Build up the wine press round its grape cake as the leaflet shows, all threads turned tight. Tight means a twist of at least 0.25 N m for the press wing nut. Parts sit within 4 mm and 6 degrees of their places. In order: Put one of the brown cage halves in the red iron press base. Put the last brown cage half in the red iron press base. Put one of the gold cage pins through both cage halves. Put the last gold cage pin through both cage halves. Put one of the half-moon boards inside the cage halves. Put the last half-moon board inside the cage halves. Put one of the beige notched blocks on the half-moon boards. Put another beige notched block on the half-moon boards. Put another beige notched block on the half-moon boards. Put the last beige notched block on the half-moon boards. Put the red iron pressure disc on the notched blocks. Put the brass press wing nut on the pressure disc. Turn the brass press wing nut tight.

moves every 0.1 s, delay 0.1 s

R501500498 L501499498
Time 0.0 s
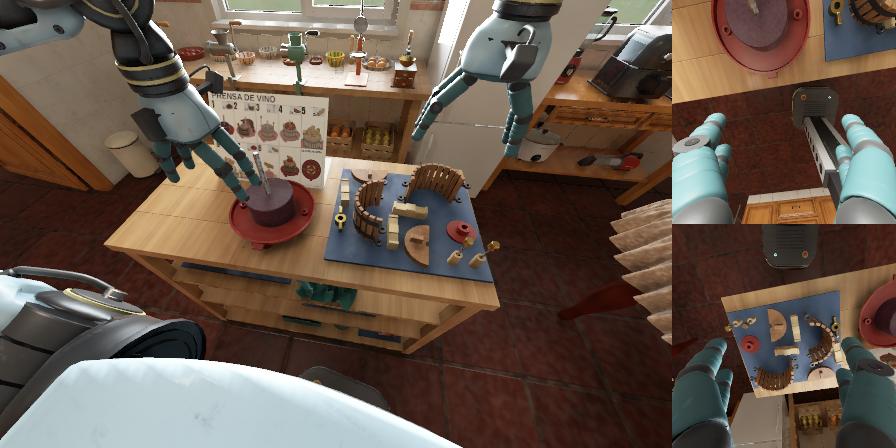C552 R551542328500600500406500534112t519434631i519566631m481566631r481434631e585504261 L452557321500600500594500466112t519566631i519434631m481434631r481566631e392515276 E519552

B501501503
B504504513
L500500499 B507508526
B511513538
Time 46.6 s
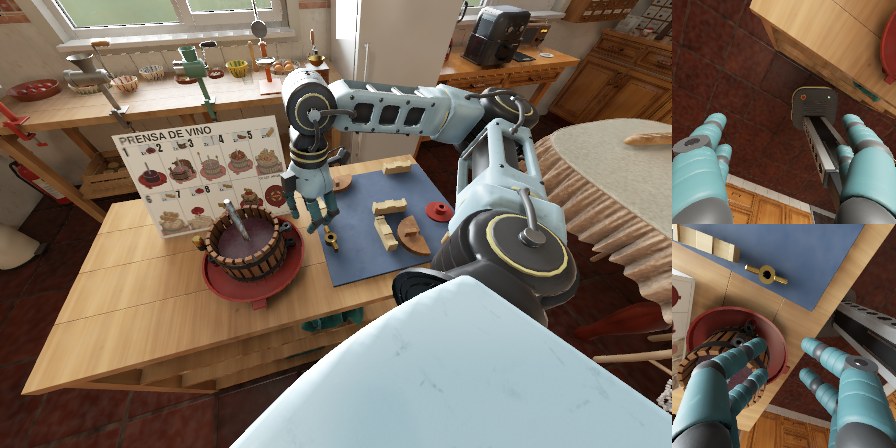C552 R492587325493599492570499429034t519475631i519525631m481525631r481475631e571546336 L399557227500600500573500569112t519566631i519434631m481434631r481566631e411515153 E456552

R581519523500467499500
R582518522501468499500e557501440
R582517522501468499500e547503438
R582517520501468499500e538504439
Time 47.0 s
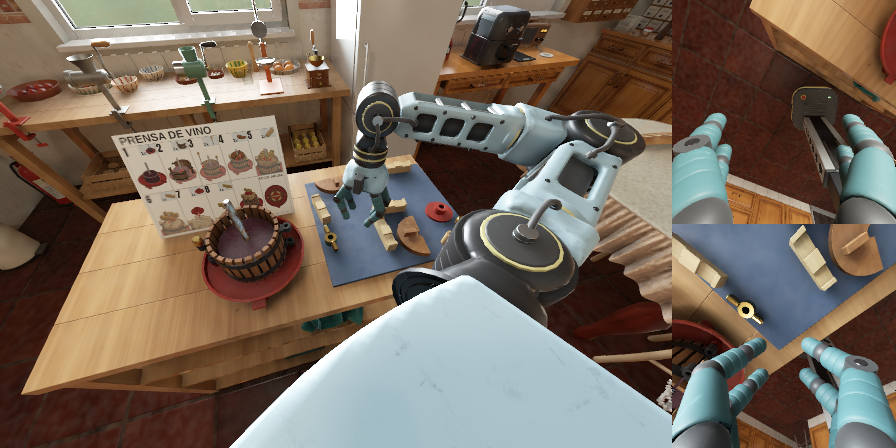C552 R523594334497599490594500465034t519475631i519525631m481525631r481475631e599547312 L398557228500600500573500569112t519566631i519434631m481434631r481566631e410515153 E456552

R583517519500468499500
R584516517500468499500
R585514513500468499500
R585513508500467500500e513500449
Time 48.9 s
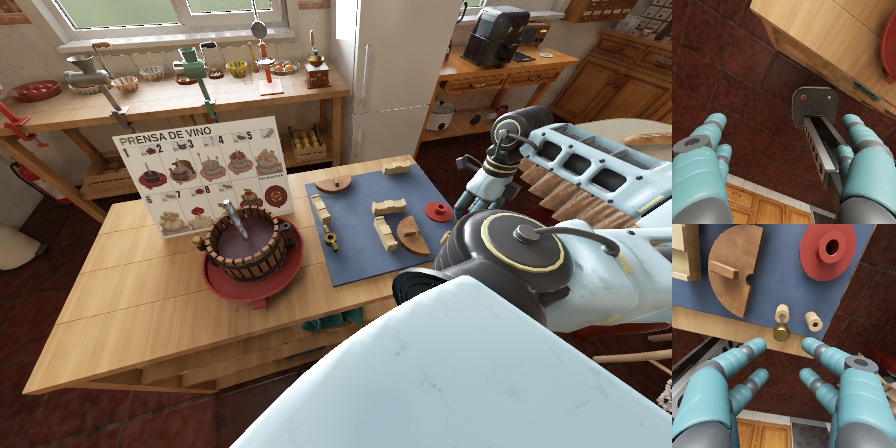C552 R588605340505599491587500550034t519475631i519525631m481525631r481475631e610546272 L398557228500600500573500569112t519566631i519434631m481434631r481566631e410515153 E456552

hold
hold
R500507499
R500514499t500506500i500494500m500494500r500506500e500504501
R499519499t500512500i500487500m500488500r500512500e501506499
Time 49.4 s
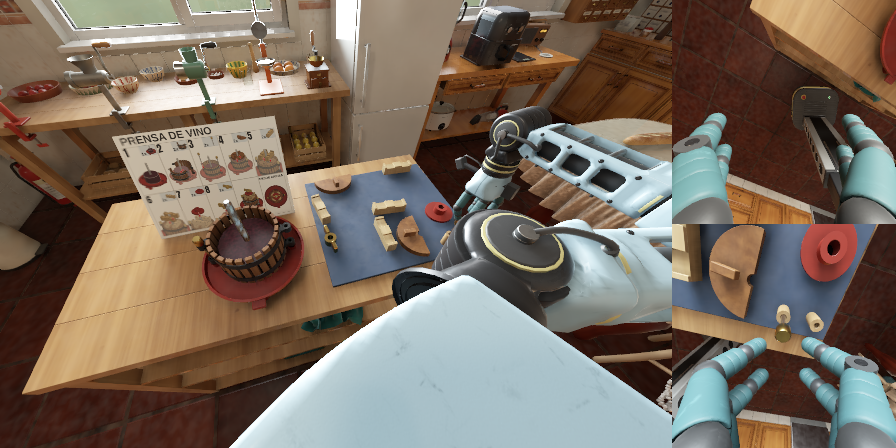C552 R588606339505599490587500550034t519475631i519525631m481525631r481475631e610546273 L398557228500600500573500569112t519566631i519434631m481434631r481566631e410515153 E456552

R499519498t500512500i500487500m500487500r500512500
R499514498t500503499i500495499m500495499r500505499
R500509499t500509496i500485494m500485494r500515494
Rt500518491i500472485m500475486r500525486
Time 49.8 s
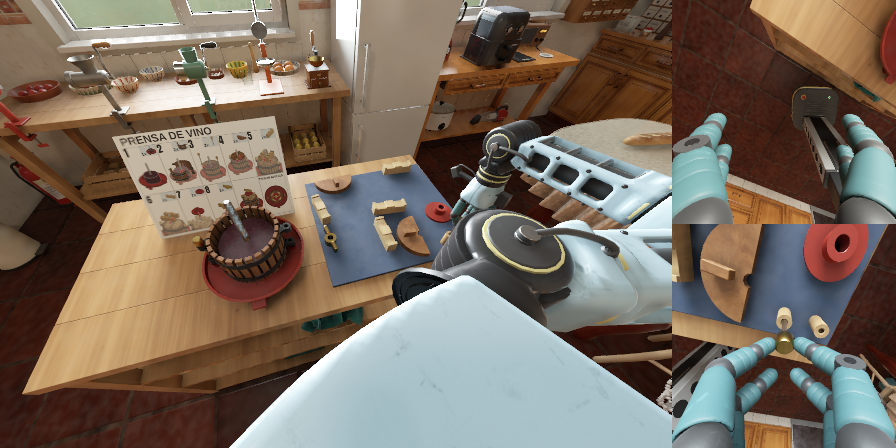C552 R588611339505599491587500550016t519484632i519517632m481514631r481486631e610547273 L398557228500600500573500569112t519566631i519434631m481434631r481566631e410515153 E456552

Rt500522489i500467480m500471482r500528482
R500499500m500478486r500521486
R500496500t500522490i500467481m500478486r500522487
R500490499
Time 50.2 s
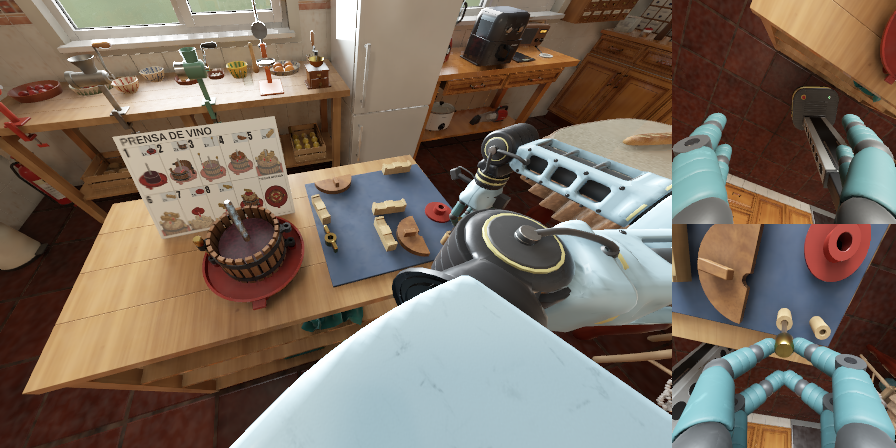C552 R588612339505599491587500550013t519486630i519515631m481505627r481495627e610547273 L398557228500600500573500569112t519566631i519434631m481434631r481566631e410515154 E456552

R500482499
R500475499
R500471499e500499498
R500473499
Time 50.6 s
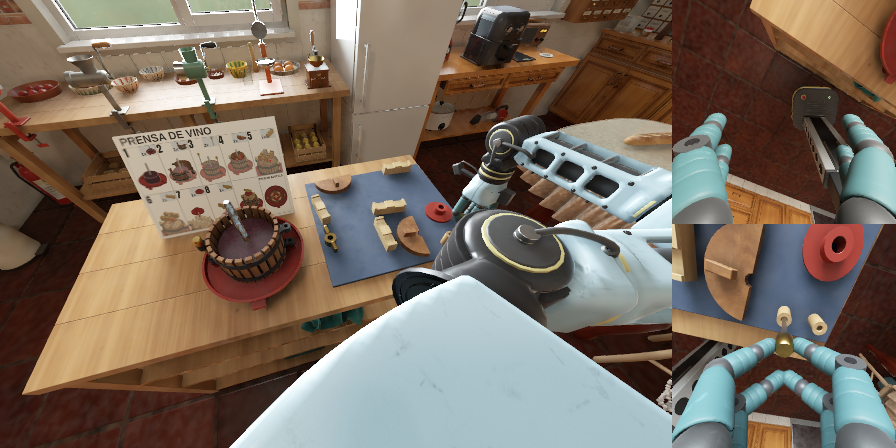C552 R588607339505599491587500550013t519486630i519515631m481505627r481495627e610546272 L398557228500600500573500569112t519566631i519434631m481434631r481566631e410515153 E456552

R500478500
R500486500
hold
R500498499
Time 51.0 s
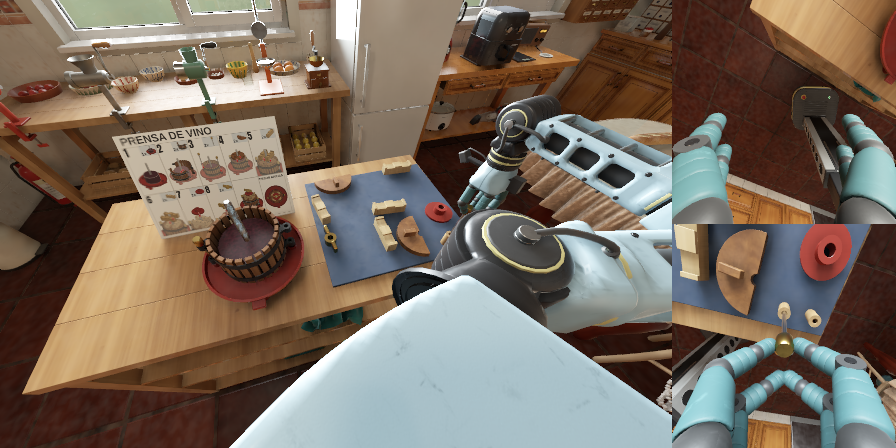C552 R588599339505599491587500550013t519486630i519515631m481505627r481495627e610546272 L398557228500600500573500569112t519566631i519434631m481434631r481566631e410515153 E456552

hold
hold
R491498499
R481496500
R462495500
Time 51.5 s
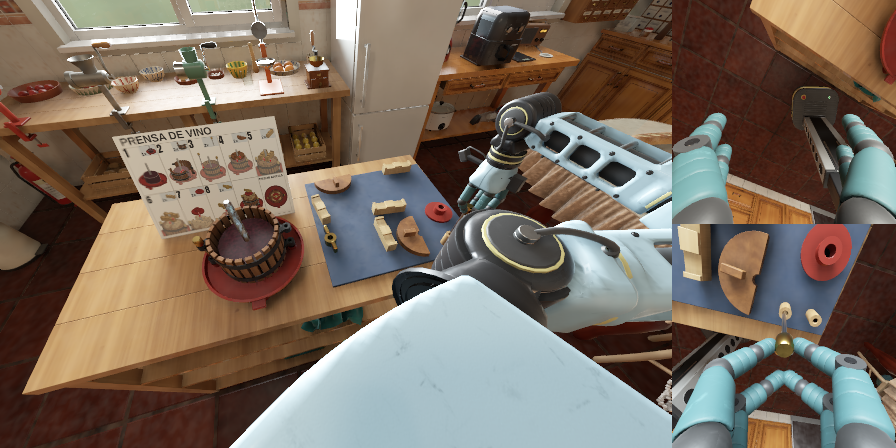C552 R585599339505599491587500550013t519486630i519515631m481505627r481495627e610545273 L398557228500600500573500569112t519566631i519434631m481434631r481566631e410515153 E456552

R446495500e499502528
R430497500500499500500e498502539
R421498499500498500500e494502551
R416499497500494500500e487503563
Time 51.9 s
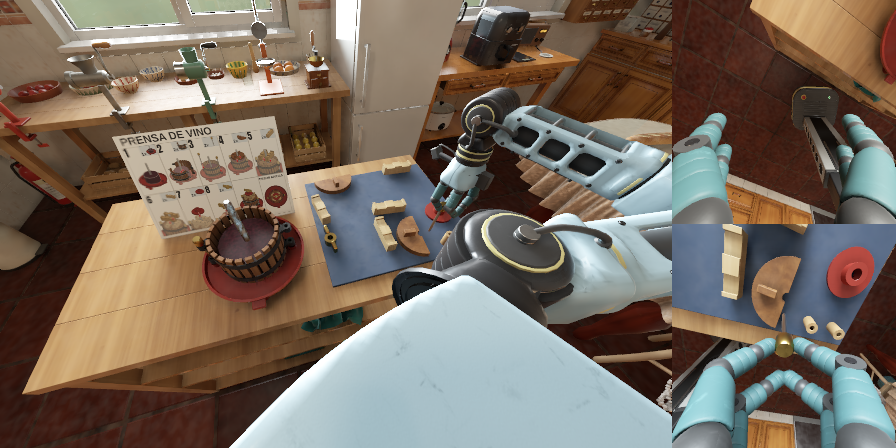C552 R564597340506599491586500551013t519486630i519515631m481505627r481495627e609545285 L398557228500600500573500569112t519566631i519434631m481434631r481566631e410515153 E456552

R414497495500491501500
R416487493500487501500
R419476491499483501500
R422466490499481501500
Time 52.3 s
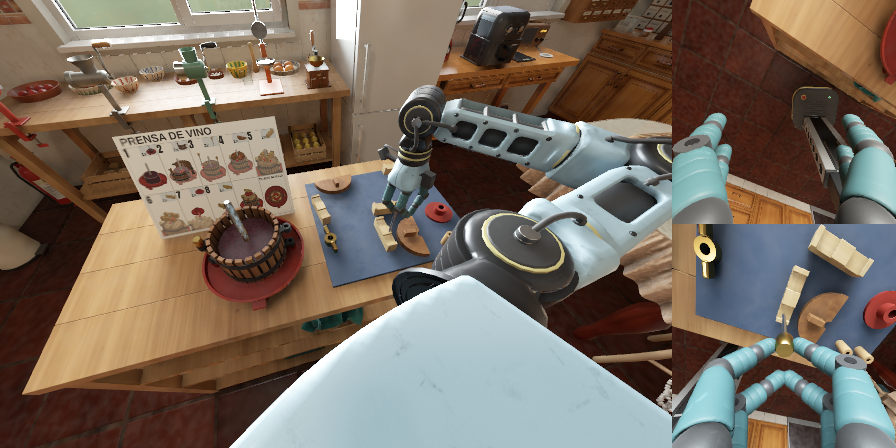C552 R539595338508599491580499560013t519486630i519515631m481505627r481495627e603546303 L398557228500600500573500569112t519566631i519434631m481434631r481566631e410515153 E456552

R424460490499481500500
R426457491499480500500
R426455491499480500500
R426456492499478500500
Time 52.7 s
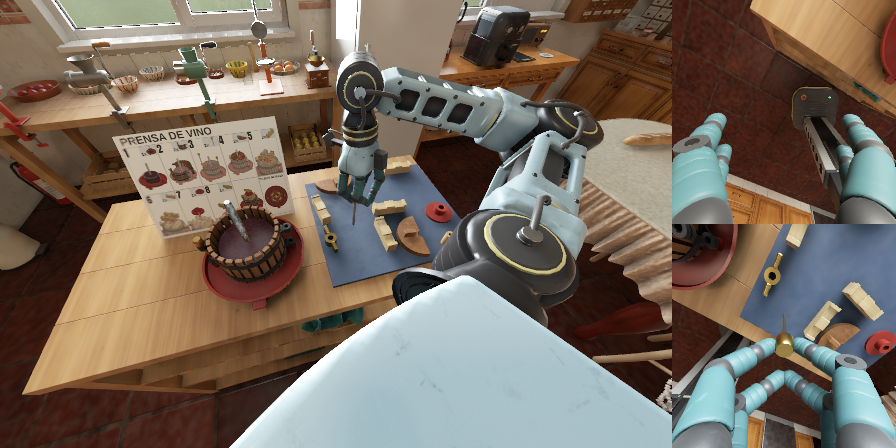C552 R510580335511599492562500578013t519486630i519515631m481505627r481495627e578545332 L398557228500600500573500569112t519566631i519434631m481434631r481566631e410515153 E456552

R426457492499476500500e417480533
R428462493499473500500e422469520
R434468495499472500500e431462508
R448478497500475500500e447465500
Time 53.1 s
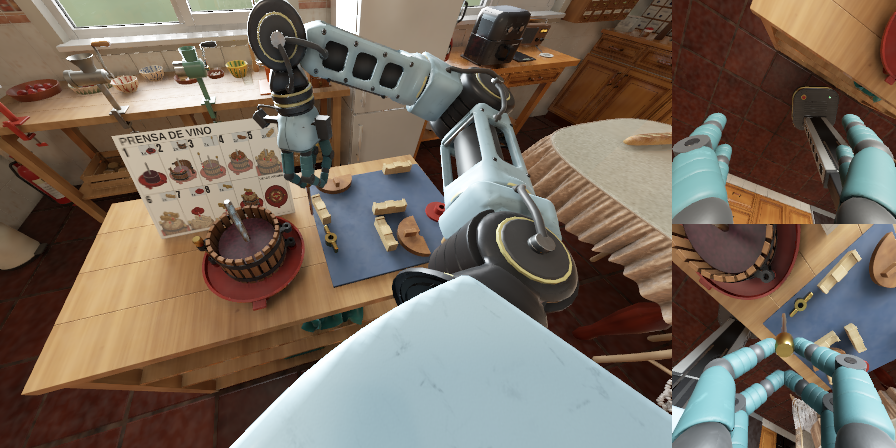C552 R486567334514599494536501593013t519486630i519515631m481505627r481495627e551536342 L399557227500600500573500569112t519566631i519434631m481434631r481566631e411515153 E456552

R463486499500479500500e463473496
R480493501500486501500e480483496
R492496501500493501500
hold
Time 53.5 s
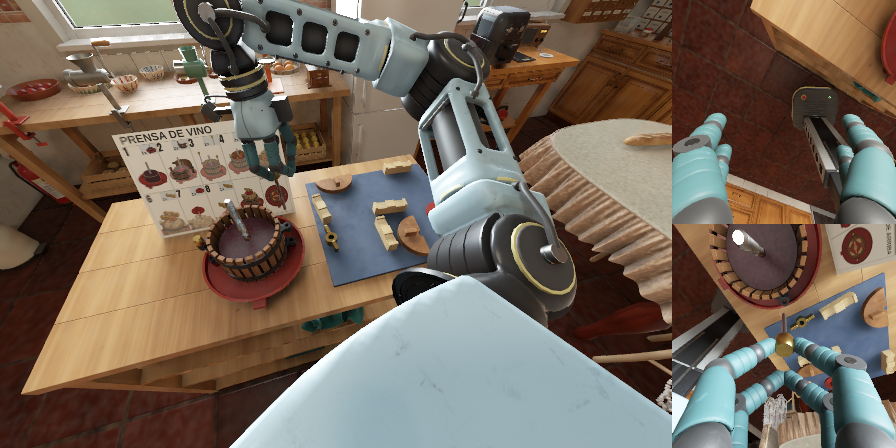C552 R476563334516599496518501598013t519486630i519515631m481505627r481495627e542529341 L399556227500600500573500569112t519566631i519434631m481434631r481566631e411515153 E456552

hold
Rt500521490i500466480
hold
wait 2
R502500500
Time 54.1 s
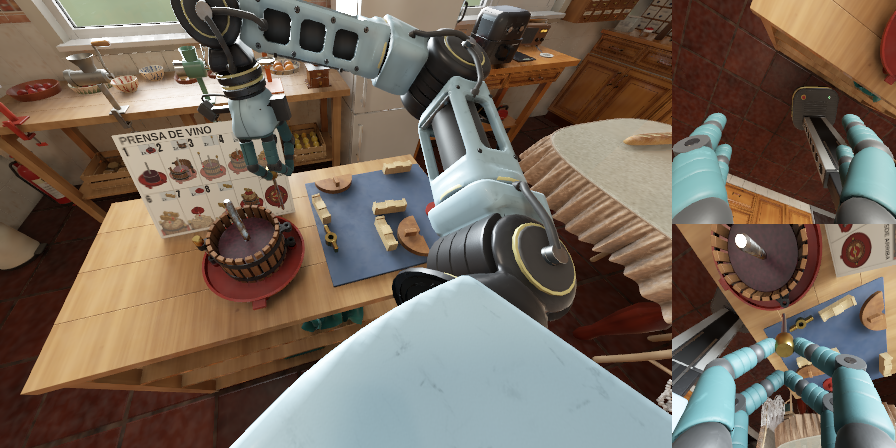C552 R476563334515599496517501598013t519486630i519515631m481505627r481495627e542529341 L399556227500600500573500569112t519566631i519434631m481434631r481566631e411515153 E456552

hold
hold
hold
R501507499501500501500e503499500
R502516499502500502500e507499500
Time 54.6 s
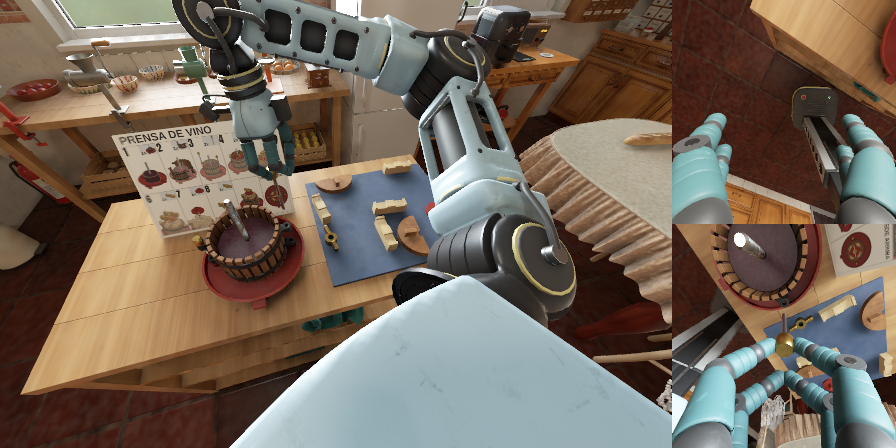C552 R476564334515599497517501598013t519486630i519515631m481505627r481495627e542529341 L399556227500600500573500569112t519566631i519434631m481434631r481566631e411515153 E456552

R502526499502500503500e510503501
R502531499502500504500
R502530499
R502525499
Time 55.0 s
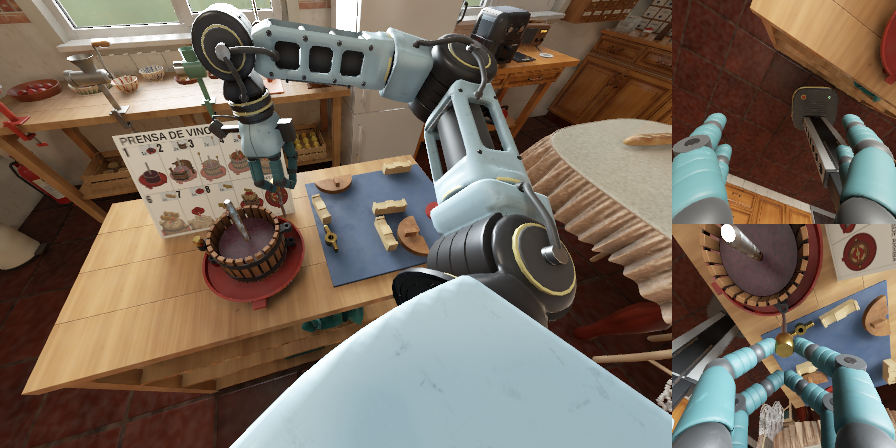C552 R476574334511599499517499598013t519486630i519515631m481505627r481495627e545531341 L399557227500600500573500569112t519566631i519434631m481434631r481566631e411515153 E456552

R501518499
R501513499
R501509499
R501507500
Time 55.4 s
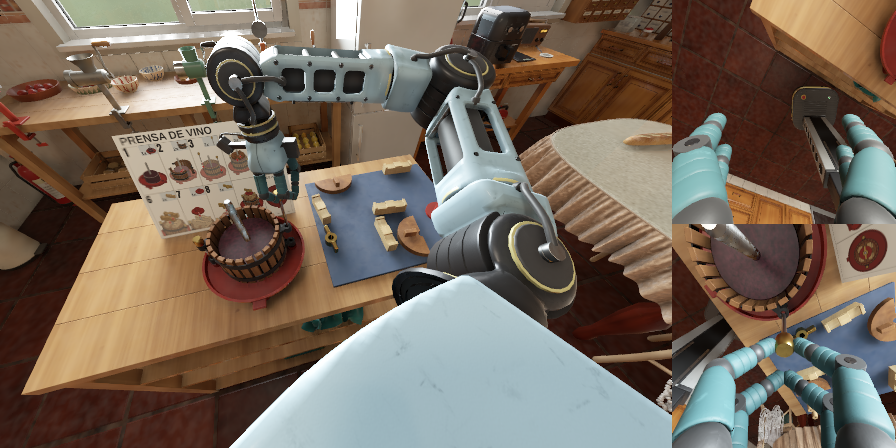C552 R476579334511599499517499598013t519486630i519515631m481505627r481495627e546533341 L399557227500600500573500569112t519566631i519434631m481434631r481566631e411515153 E456552

R501505500
hold
hold
R501499499
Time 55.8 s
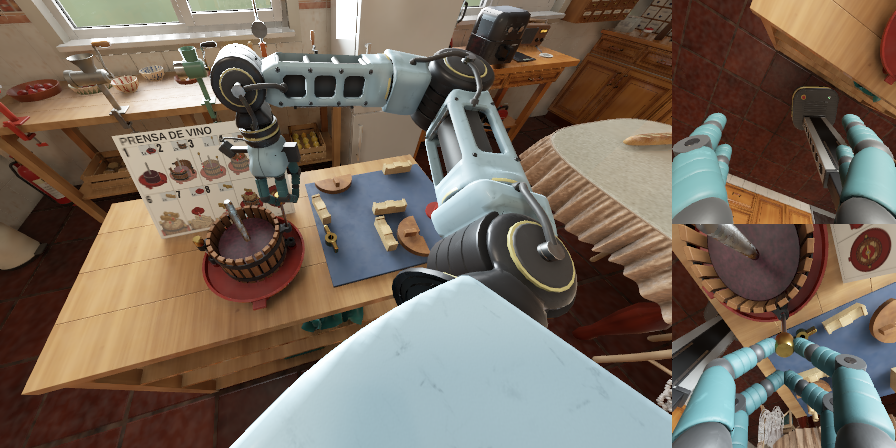C552 R476581334511599499517499598013t519486630i519515631m481505627r481495627e546534342 L399557227500600500573500569112t519566631i519434631m481434631r481566631e411515153 E456552

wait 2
R501508499
R501517499
R501526499
R501530500
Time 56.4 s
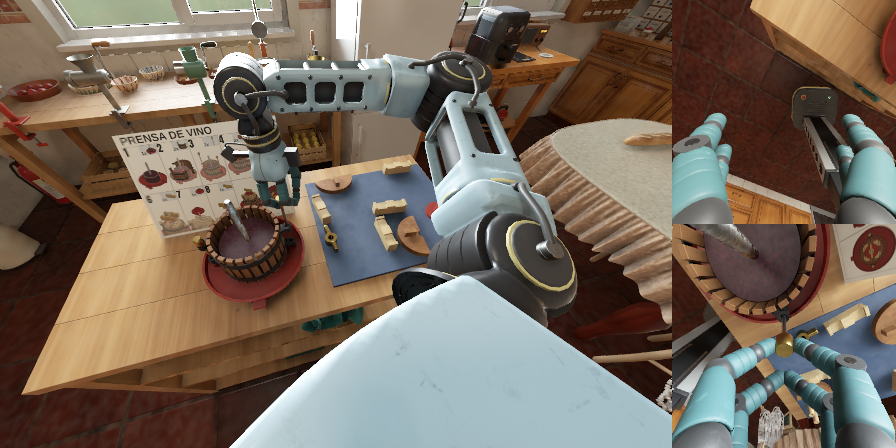C552 R476586334511599499517499598013t519486630i519515631m481505627r481495627e546536342 L399557227500600500573500569112t519566631i519434631m481434631r481566631e411515153 E456552

R501530500
R501526500
R502521499
R502517499
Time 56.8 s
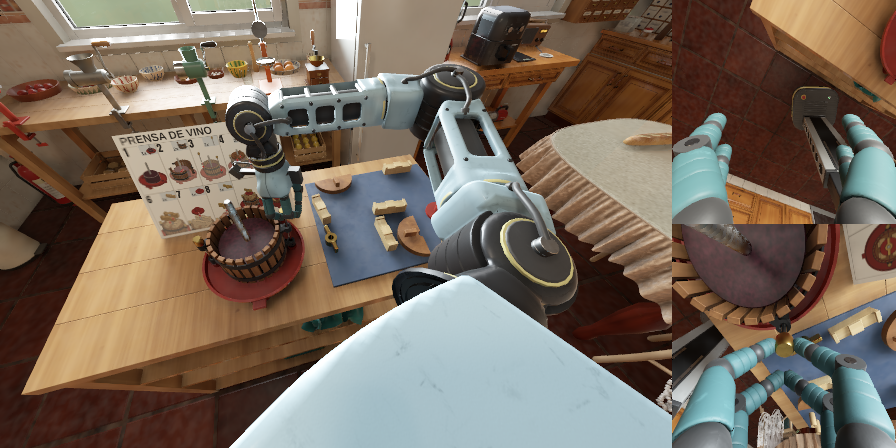C552 R476595334511599499517499598013t518486630i519515631m481505627r481495627e546539343 L399557227500600500573500569112t519566631i519434631m481434631r481566631e411515153 E456552

R501515499
R501514499e499501500
R501513499
R501512499
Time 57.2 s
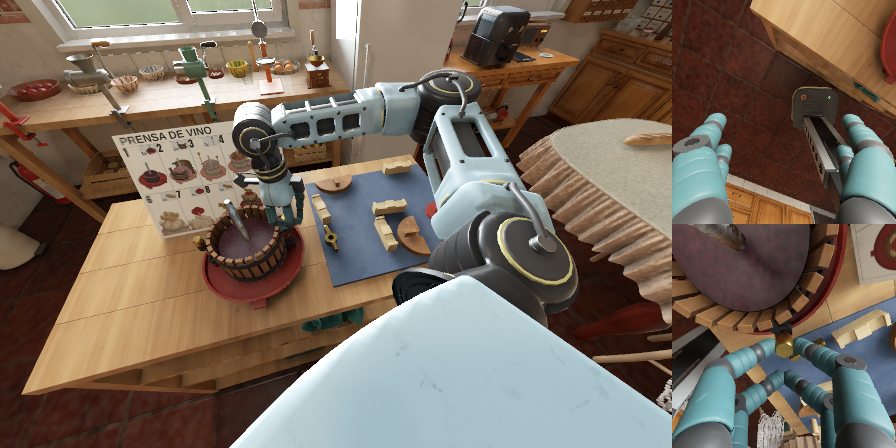C552 R476600334511599499517499598013t519486630i519515631m481505627r481495627e546540343 L399557227500600500573500569112t519566631i519434631m481434631r481566631e411515153 E456552

R501508500
R501504500
hold
hold
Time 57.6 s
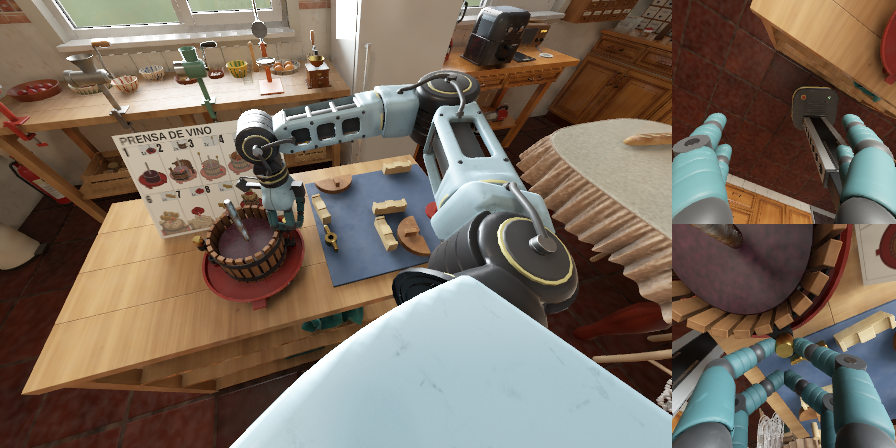C552 R476602334511599499517499598013t518486630i519515631m481505627r481495627e546541343 L399557227500600500573500569112t519566631i519434631m481434631r481566631e411515153 E456552

R501501500
hold
Rt500511496i500481492m500488494r500511494
R501500500t501500500i500501500m500499500r500499500
Rt500498500i500502500m500502500r500498500
Rt500496500i500504500m500504500r500496500
Rt500492500i500507500m500512501r500489501
Rt500490500i500507500m500513502r500487502
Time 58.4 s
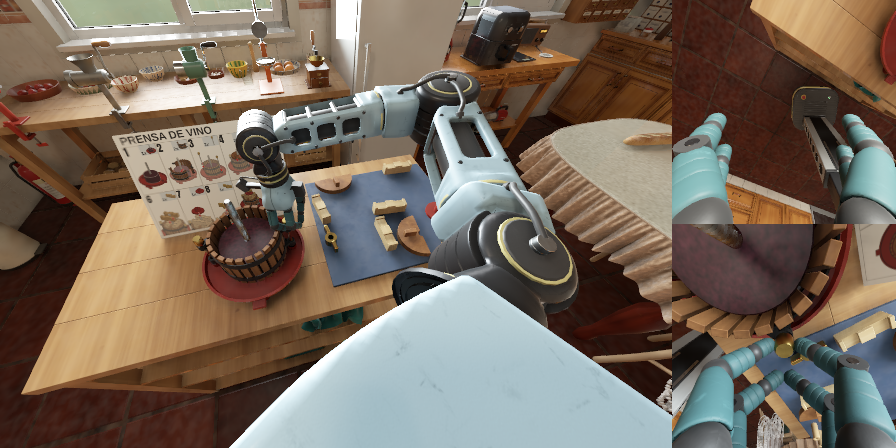C552 R476602334511599499517499598019t519483630i519518631m481508628r481492628e546541343 L399557227500600500573500569112t519566631i519434631m481434631r481566631e411515153 E456552

Rt500495501i500504500m500512503r500488503
Rm500508502
R501498499r500495501
R503493500
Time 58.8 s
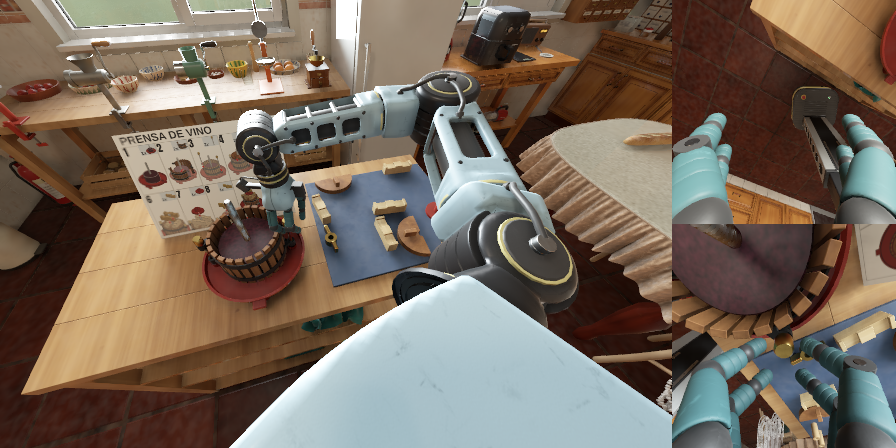C552 R476602334511599499517499598032t519475631i519524631m481522631r481478631e546541343 L399557227500600500573500569112t519566631i519434631m481434631r481566631e411515153 E456552

R508487501t500501500i500499500m500500501r500499500
R525487503t500506498i500492498m500492498r500508498
R544491506500499500500t500503500i500497500m500498500r500502500
R564497509t500507498i500490497m500490497r500509498
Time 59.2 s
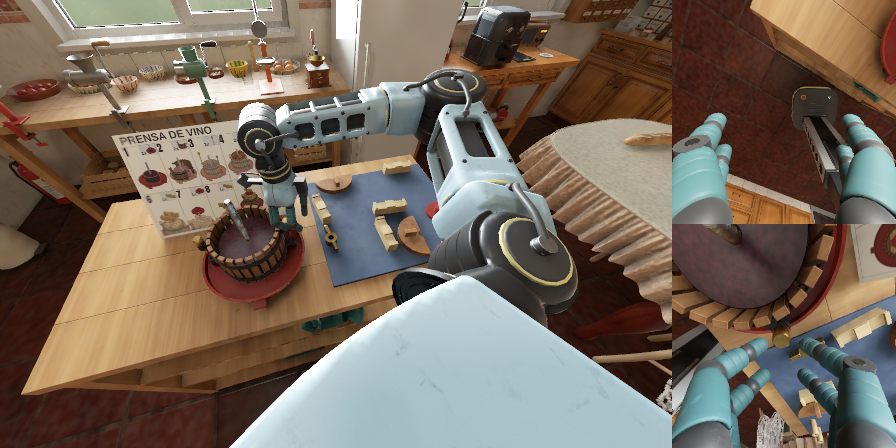C552 R481599335511599499517499598025t519479630i519520630m481519630r481480630e554540342 L399557227500600500573500569112t519566631i519434631m481434631r481566631e411515153 E456552

R577502512500498499500t500499501i500501501m500502501r500498501
R584509513500497498500m500503501
R585516513499495498500
R583524513499493497500t500499500
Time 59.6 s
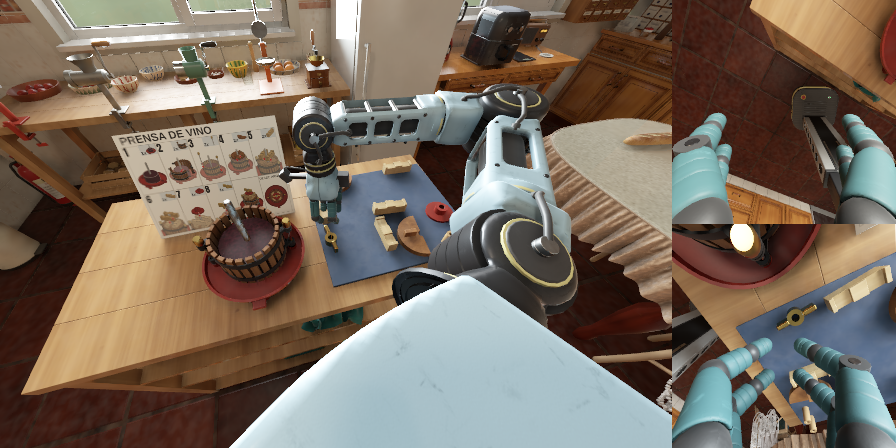C552 R506600339510599500514499599024t519479631i519519631m481519631r481480631e580546332 L399557227500600500573500569112t519566631i519434631m481434631r481566631e410515153 E456552

R580532513499491497500
R577539513500489496500i500501500e549515446
R575542512500488496500e540512447
R572540510500487496500e532507450
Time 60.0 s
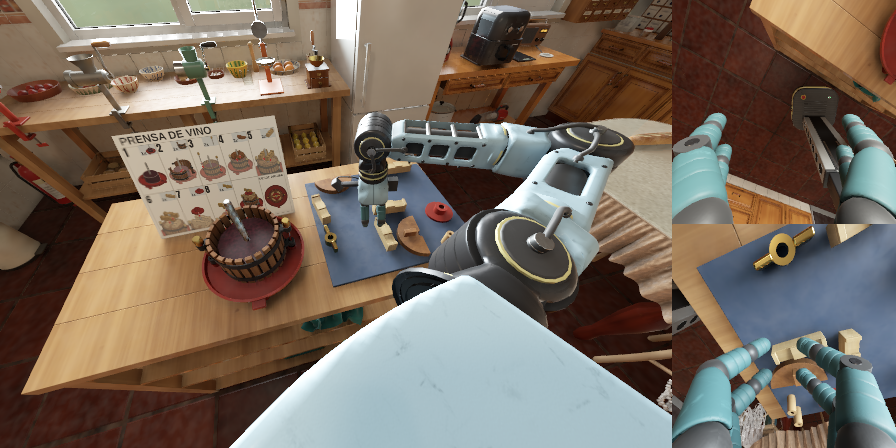C552 R529609343512599500506500600025t519479631i519520631m481521631r481479631e595550318 L398557228500600500573500569112t519566631i519434631m481434631r481566631e410515153 E456552

R567533508500487496500e526502454
R555522506500488496500e519499463
R541513504501490497500e512498473
R524506503501493498500e506498485
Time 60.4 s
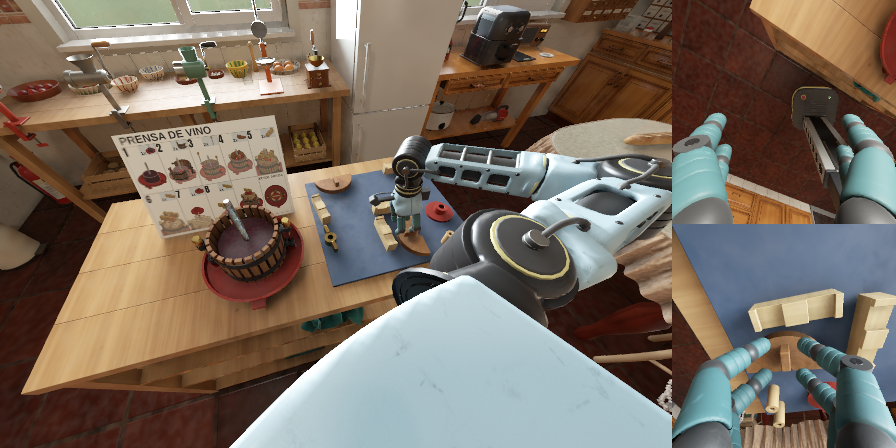C552 R552621346515599501491500600026t519479631i519521631m481521631r481479631e604552302 L398556228500600500573500569112t519566631i519434631m481434631r481566631e410515153 E456552

Re503499493
R503500500500499499500
hold
hold
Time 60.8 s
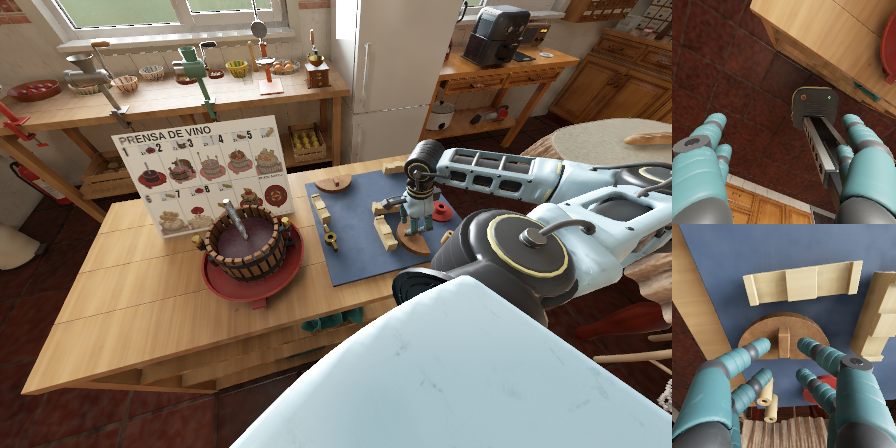C552 R558622347517599503485500599026t519479631i519521631m481521631r481479631e606551298 L398556228500600500573500569112t519566631i519434631m481434631r481566631e410515153 E456552

hold
hold
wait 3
R500507499
R499515499t500505500i500495500m500495500r500504500
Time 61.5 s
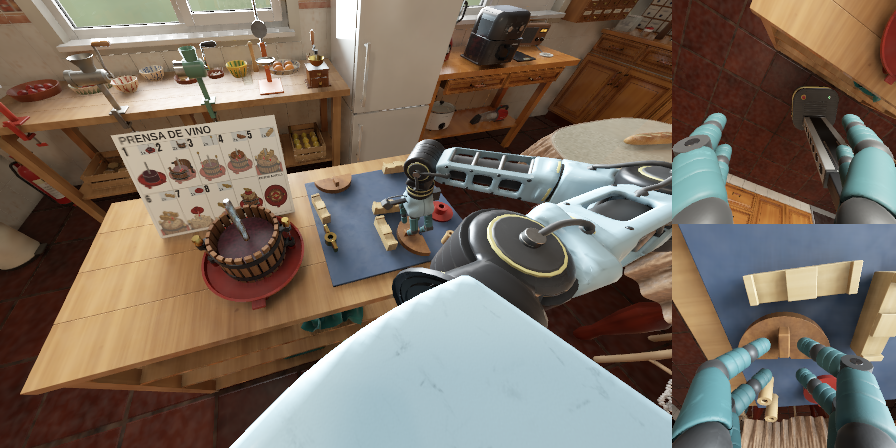C552 R558623347517598502485500599026t519479631i519521631m481521631r481479631e606551298 L398556228500600500573500569112t519566631i519434631m481434631r481566631e411515153 E456552

R499520499
R500520499500499500500t500505500i500495500m500495500r500504500
R500515499t500505500i500495500m500495500r500504500
R500509499t500505500i500495500m500495500r500504500
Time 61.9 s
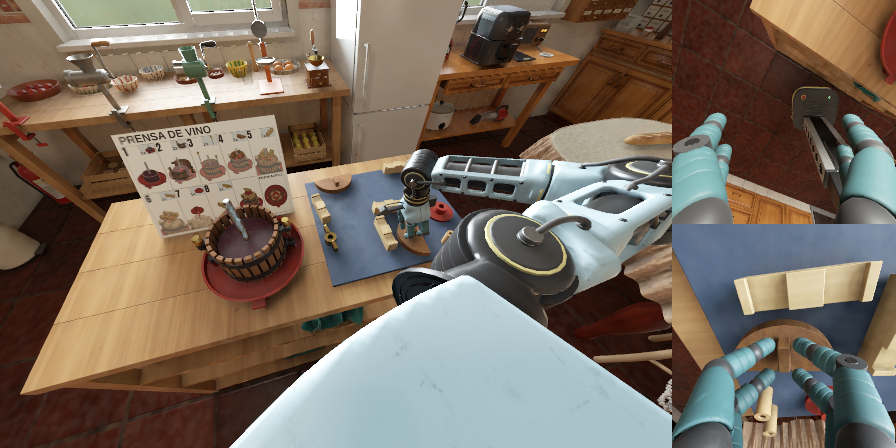C552 R558630347518598502485501599014t519485631i519515631m481515631r481483631e605550301 L398556228500600500573500569112t519566631i519434631m481434631r481566631e410515153 E456552

Rt500505500i500495500m500495500r500504500
Rt500499500i500499500m500500499r500504500
Rt500501499i500498499m500498499r500501500
Rt500506497i500490496m500490496r500507497
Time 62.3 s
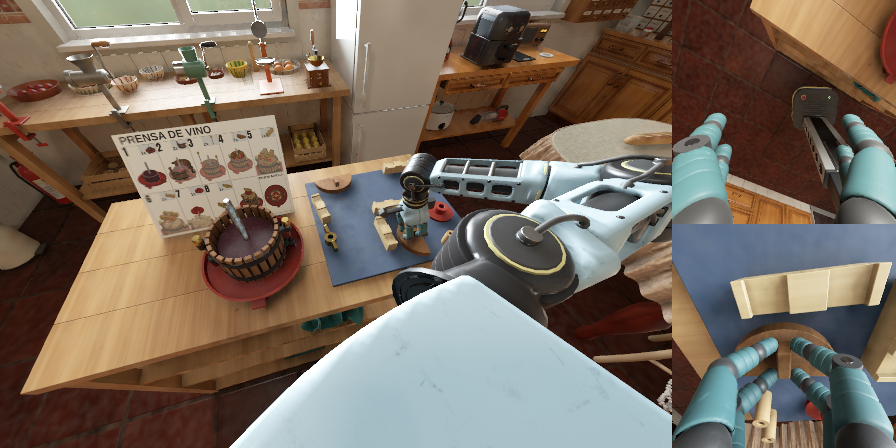C552 R557630347517598503484500599012t519486631i519514632m481514631r481486631e604550301 L398556228500600500573500569112t519566631i519434631m481434631r481566631e410515154 E456552

R501499499t500512496i500483493m500483493r500514494
R501496499t500514494i500479490m500480490r500518491e501502497
R501489499i500481491m500481491e502502495
R500483499t500511495i500483492m500484493r500515493e503503493
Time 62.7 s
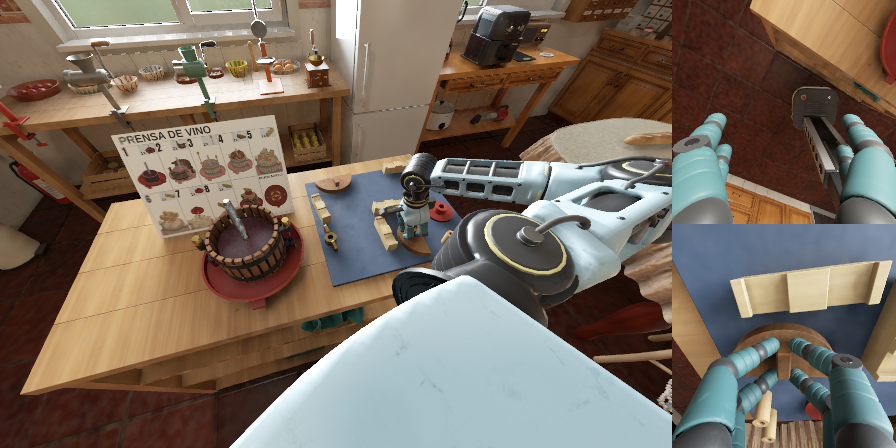C552 R558630347517598502484500599008t519488631i519512631m481512631r481487630e605551301 L398556228500600500573500569112t519566631i519434631m481434631r481566631e410515153 E456552

R500481499t500508497i500486494m500487495r500512495
R500482499t500509497i500485494m500486494r500513495
R500488499t500510496i500483493m500484493r500515494
R500493499t500512495i500481491m500482491r500517492
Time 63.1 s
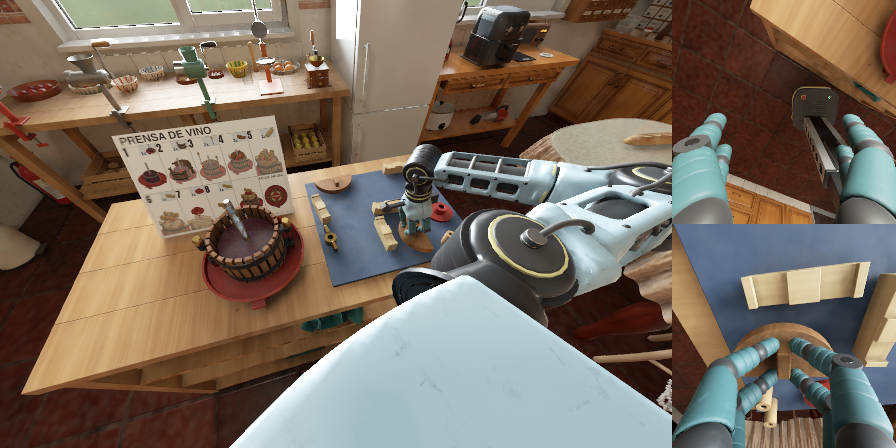C552 R558624347517598503484500599008t519488631i519512631m481512631r481487631e605552299 L398557228500600500573500569112t519566631i519434631m481434631r481566631e410515153 E456552

Rm500481491r500518492
hold
Ri500481491
hold
R499495499
R496488498
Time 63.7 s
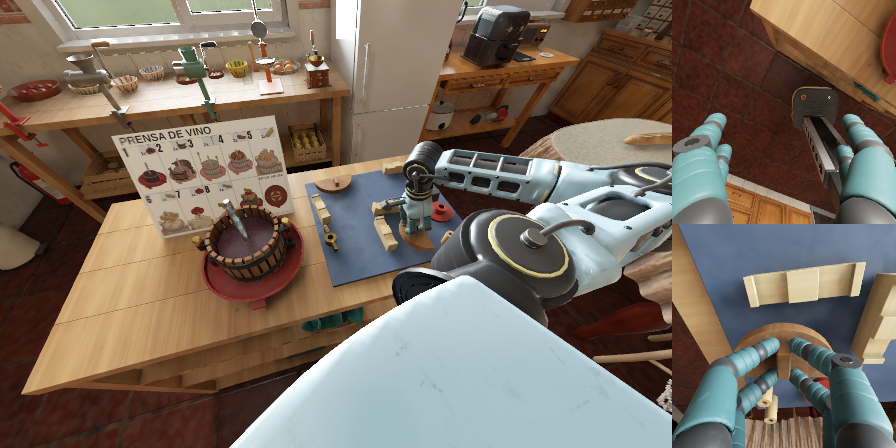C552 R557623347517598502484500599008t519488631i519512631m481512631r481487631e605552298 L398557228500600500573500569112t519566631i519434631m481434631r481566631e410515153 E456552

R486478496500498500500
R472470494500496500500
R456464490500493500500
R443462487500491500500e479499541
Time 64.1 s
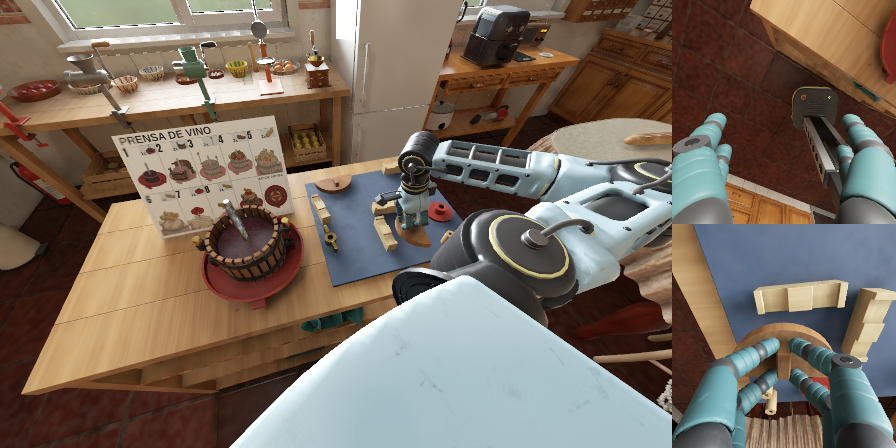C552 R549614346517598503480500598008t519488631i519512631m481512631r481487631e604551303 L398557228500600500573500569112t519566631i519434631m481434631r481566631e410515153 E456552

R434462483500488500500e469498551
R430463481500485500500
R430463478500480500500
R430463475499475500500
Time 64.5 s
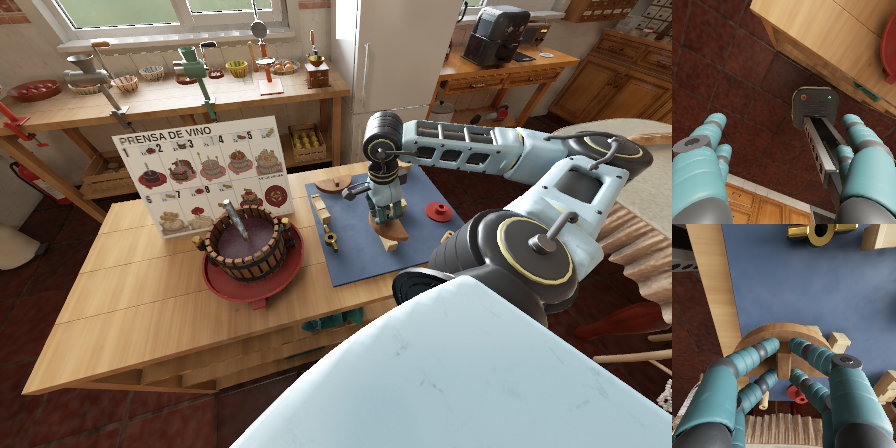C552 R526602340517598507464500593008t519488631i519512631m481512631r481487631e592549321 L398557228500600500573500569112t519566631i519434631m481434631r481566631e410515153 E456552

R432465470499469500500
R432467465499462500500
R433471461499456500500
R432477458499451500500e426475528
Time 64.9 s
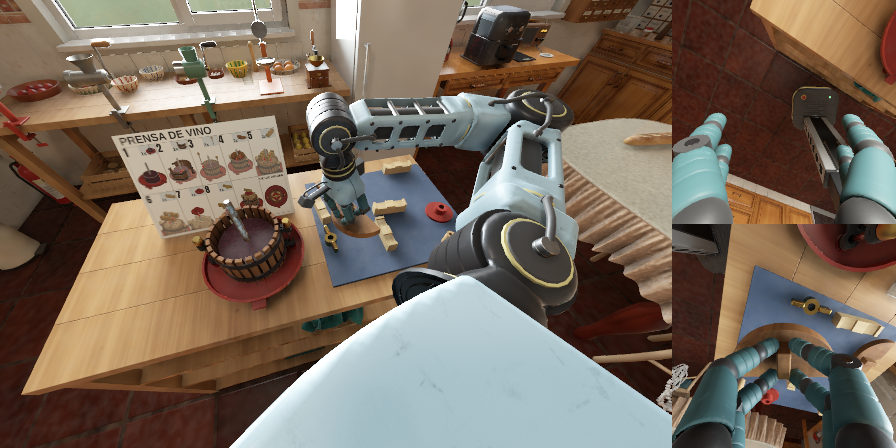C552 R503590330514598513430501571008t519488631i519512631m481512631r481487631e570542337 L399557228500600500573500569112t519566631i519434631m481434631r481566631e411515153 E456552

R431483458499449500500e421476519
R430489458499448500500e420479511
R428494462500449500500e421486504
R425499468500451500500e424490497
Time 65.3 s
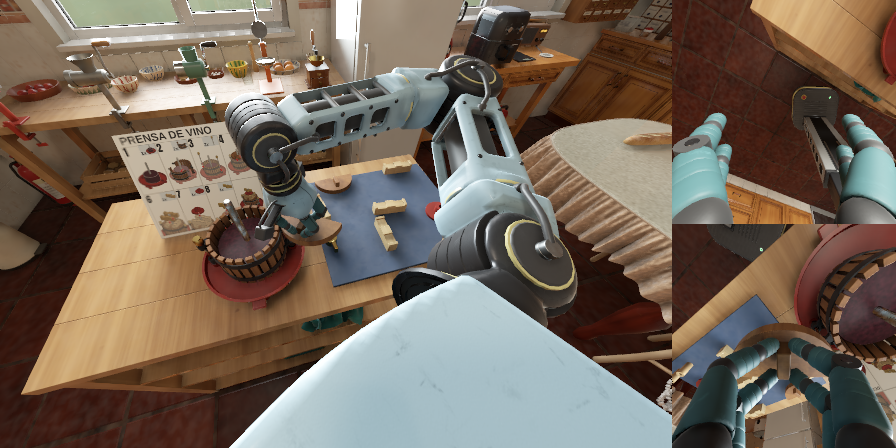C552 R479586317506598518402502519008t519488631i519512631m481512631r481487631e544535342 L399557227500600500573500569112t519566631i519434631m481434631r481566631e411515153 E456552

R427504480499457501500
R433509496499466501500
R447513506500477501500
R465516511500487502500
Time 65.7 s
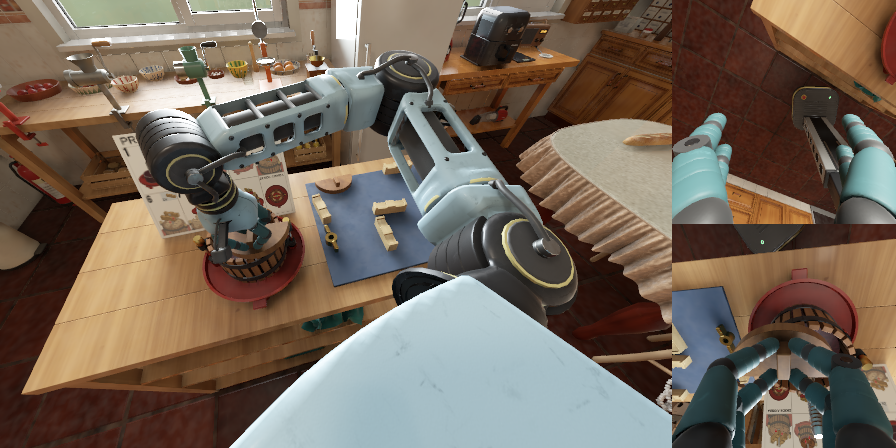C552 R456588313499598518403503476008t519488631i519512631m481512631r481487631e524535340 L399557227500600500573500569112t519566631i519434631m481434631r481566631e411515153 E456552

R482514509
R493509506
hold
hold
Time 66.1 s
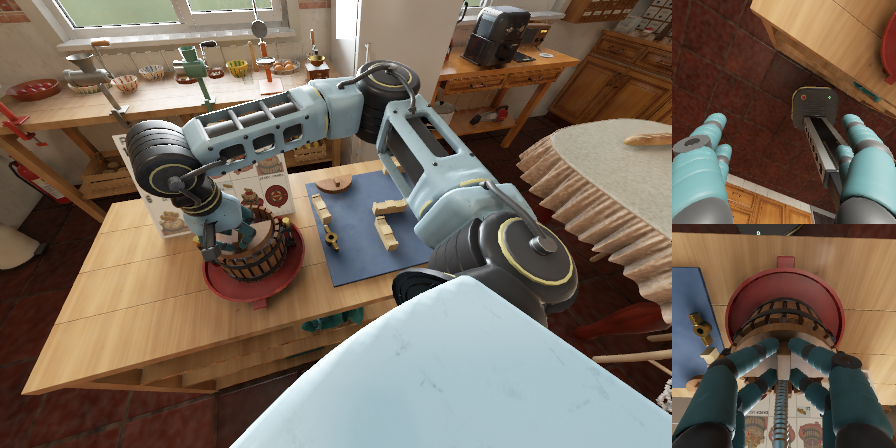C552 R451592315497598518404502472008t519488631i519512631m481512631r481487631e521537339 L399557227500600500573500569112t519566631i519434631m481434631r481566631e411515153 E456552

hold
hold
Rt499512495m501482492r501519491
R502499500
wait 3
R502501504500499501500
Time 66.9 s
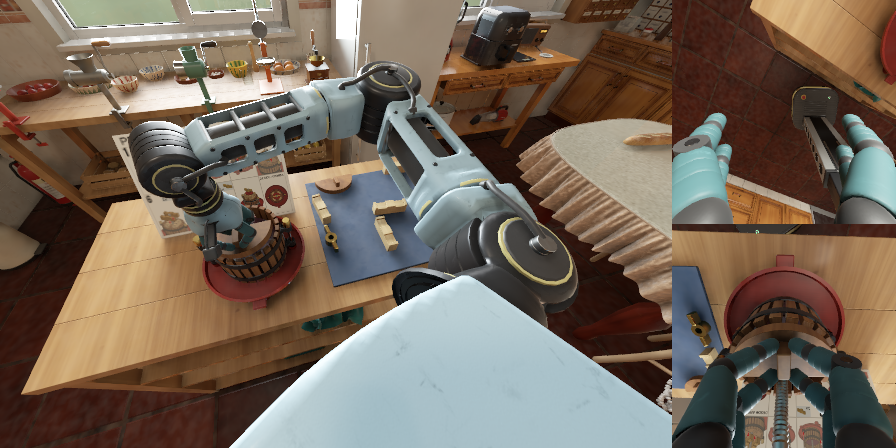C552 R451592316496598518404502472008t518488631i519512631m481512631r481487631e521537339 L399557227500600500573500569112t519566631i519434631m481434631r481566631e411515153 E456552

R502503506499499502500
R502504507499499503500
R502505505
R501508503
